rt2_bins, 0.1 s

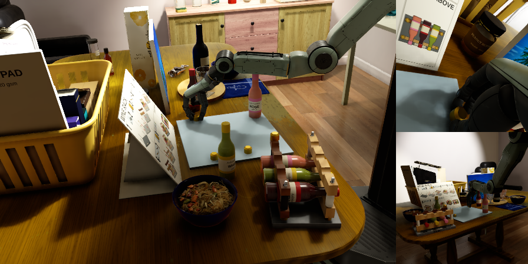R 651 -444 30, 0 0 -100, 62 -79 0, 19, tips 20 37 149, 31 74 150, 8 76 150, -14 48 75. Base. Camera 1233 747 666, -39 -79 -47, -88 47 -6

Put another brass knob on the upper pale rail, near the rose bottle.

0 128 128 129 128 128 128 245 128 129 128 128 128 128 128 128 128 128 128 127 128 128 128
